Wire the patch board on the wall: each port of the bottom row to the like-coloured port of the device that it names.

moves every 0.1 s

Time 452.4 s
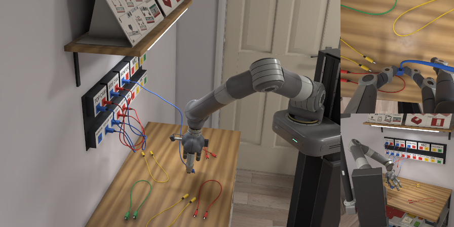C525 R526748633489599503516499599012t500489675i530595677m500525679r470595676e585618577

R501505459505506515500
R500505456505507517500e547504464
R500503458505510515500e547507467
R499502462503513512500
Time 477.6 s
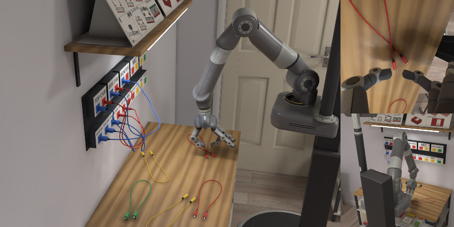C525 R551754694513599492598486489024t500475658i530625657m500522660r470624658e581597682

R500502500500502500500
R499504500500504501500
R499509499500510501500
R498515498500515502500
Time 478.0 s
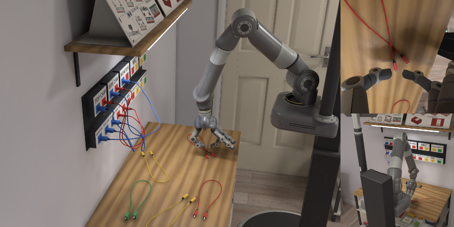C525 R551755694512599491598487484024t500475658i530625657m500522660r470624658e580598682

R498518497501516502500
R499518497501513502500
R499516498500508501500
R500515500
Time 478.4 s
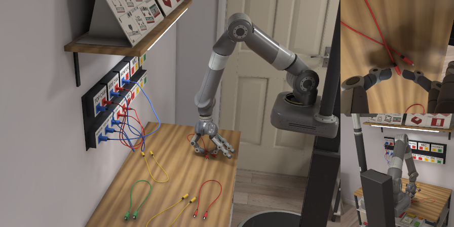C525 R550764693507599490592489462024t500475658i530625657m500522660r470624658e576603684

R499513501
R500511500500500501500
R500506500
R501503500
